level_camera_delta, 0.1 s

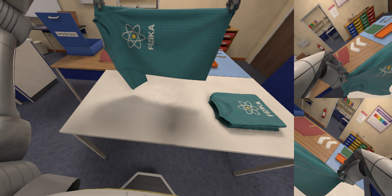R 374 34 595, 0 100 0, 11 0 99, 0, tips 17 43 134, 26 54 136, 4 54 136, -11 51 132. L -229 34 657, 0 100 0, -11 0 -99, 0, tips 17 -40 134, 26 -55 136, 7 -55 137, -11 -52 132. Base. Head 6 46. Camera 1380, 0 72 69, 100 0 0

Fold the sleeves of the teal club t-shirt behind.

R501506495500500499500t506544474i491473485m502486492r500500500 L498507496t507455474i491526486m498518490r500500500 B500500500
